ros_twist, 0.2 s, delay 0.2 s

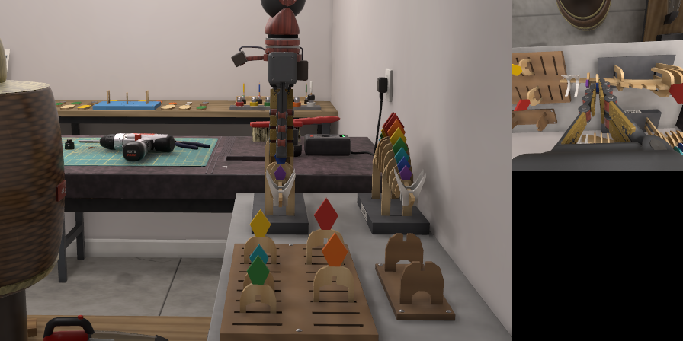R 597 93 153, 0 0 -100, 3 100 0, 5. Camera 527 -1311 382, 2 98 -19, 100 -2 0

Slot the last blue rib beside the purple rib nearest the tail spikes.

twist: {linear: {x: 0.001, y: -0.001, z: -0.022}, angular: {x: 0.00, y: 0.00, z: 0.00}}
gripper: {position: 0.000}
